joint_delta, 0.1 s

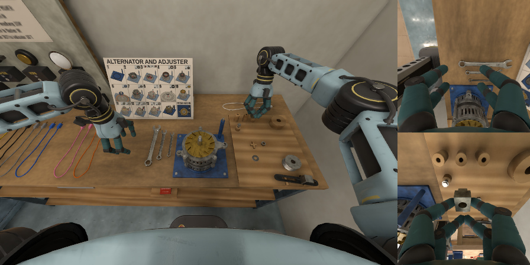R joints 91 26 -102 47 -75 101 -69, 551 -251 127, -34 0 -94, 0 -100 0, 21, tips 18 -20 130, 19 17 131, -19 6 130, -19 -4 130. L joints 108 73 -108 128 -86 86 54, 379 259 163, 0 0 -100, 100 0 0, 55, tips 19 35 132, 19 -36 131, -19 -35 131, -19 35 131. Torso joints 739. Base. Head 0 54. Camera 127 0 577, 58 0 -82, 0 -100 0

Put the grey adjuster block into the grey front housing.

R559533487588538526555485t500516494i500475488m500477486r500523485 L502500501500502502500499t500501500i500500500m500500500r500500500 T498 B500500500 E500500
